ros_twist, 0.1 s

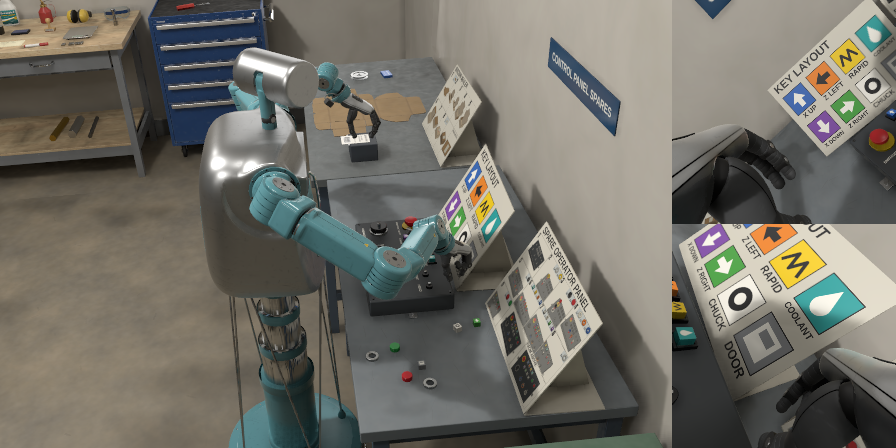R 507 -80 102, 0 1 -100, 89 45 1, 14, tips 15 26 125, 15 67 125, 6 44 74. L 309 424 318, 0 0 -100, -100 -1 0, 38, tips 15 -20 124, 24 -73 126, 6 -74 125. Base. Camera 124 -1700 1304, 3 85 -53, 100 -7 -6

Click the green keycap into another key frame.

right_twist: {linear: {x: 0.075, y: -0.190, z: -0.082}, angular: {x: 0.03, y: 0.01, z: -0.69}}
right_gripper: {position: 0.014}
right_thumb: {thumb_x: 0.000, thumb_y: 0.000, thumb_z: 0.000}
right_index: {index_x: 0.000, index_y: 0.000, index_z: 0.000}
right_middle: {middle_x: 0.000, middle_y: 0.000, middle_z: 0.000}
left_twist: {linear: {x: 0.000, y: 0.000, z: 0.000}, angular: {x: 0.00, y: 0.00, z: 0.00}}
left_gripper: {position: 0.039}
left_thumb: {thumb_x: 0.000, thumb_y: 0.000, thumb_z: 0.000}
left_index: {index_x: 0.000, index_y: 0.000, index_z: 0.000}
left_middle: {middle_x: 0.000, middle_y: 0.000, middle_z: 0.000}
cmd_vel: {linear: {x: 0.000, y: 0.000}, angular: {z: 0.00}}
